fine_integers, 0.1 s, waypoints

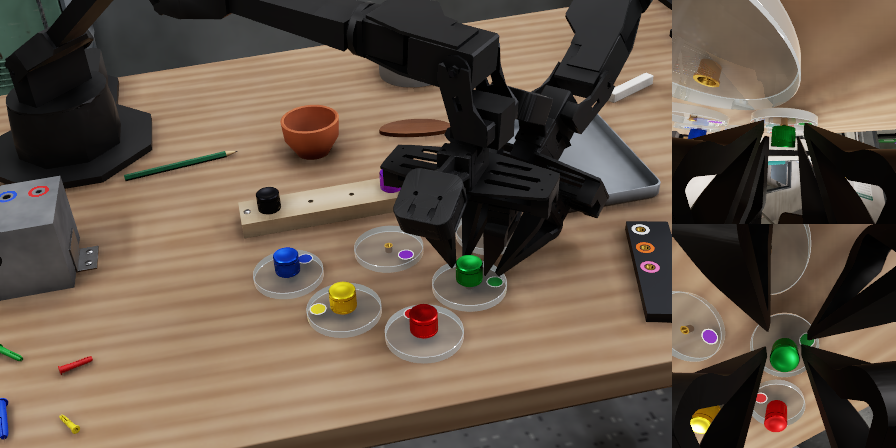R 471 -69 752, 0 0 -100, 61 80 0, 31. L 455 -48 742, 50 -65 -57, 80 61 0, 36. Camera 1090 -263 1258, -81 10 -57, 18 98 -9
47119,-6924,75226,10045,29763,-62,3134,45496,-4753,74234,9881,19961,-5166,3604

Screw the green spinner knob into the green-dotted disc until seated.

47172,-6875,75140,-159,31400,-5,3134,45467,-4679,74248,9816,20086,-5094,3603
